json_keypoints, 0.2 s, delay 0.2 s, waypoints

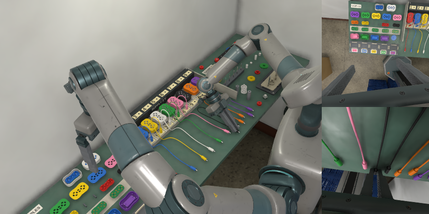R 349 -286 17, -69 15 -70, -22 -98 0, 12. L 523 378 522, 0 0 -100, 0 -100 0, 128. Base. Camera 68 801 1264, 38 -60 -70, -88 -48 -7
{"right": {"points": [432.3, -304.7, 101.4, 352.5, -270.9, 17.0, 345.6, -301.7, 17.0]}, "left": {"points": [523.5, 378.3, 642.1, 523.2, 304.4, 522.1, 523.2, 452.4, 522.1]}, "base": [0.0, 0.0, 0.000]}

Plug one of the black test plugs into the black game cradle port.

{"right": {"points": [425.3, -303.7, 129.0, 356.9, -277.9, 33.3, 352.6, -297.5, 33.2]}, "left": {"points": [523.2, 378.4, 642.2, 523.0, 304.5, 522.2, 523.1, 452.5, 522.3]}, "base": [0.6, -0.2, 0.000]}
